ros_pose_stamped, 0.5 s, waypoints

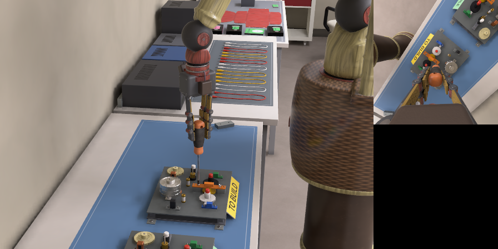R 410 355 216, -1 -1 -100, 63 78 -2, 31. Base. Camera -23 1661 847, 31 -86 -41, -94 -34 0
pose: {position: {x: 0.4096, y: 0.3548, z: 0.2158}, orientation: {x: -0.333, y: -0.943, z: 0.008, w: 0.005}}
gripper: {position: 0.0311}
base: {forward: 0.0000, left: 0.0000, turn_left: 0.000}

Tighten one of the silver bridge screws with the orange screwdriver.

pose: {position: {x: 0.4059, y: 0.3548, z: 0.2119}, orientation: {x: -0.805, y: -0.593, z: 0.000, w: 0.007}}
gripper: {position: 0.0202}
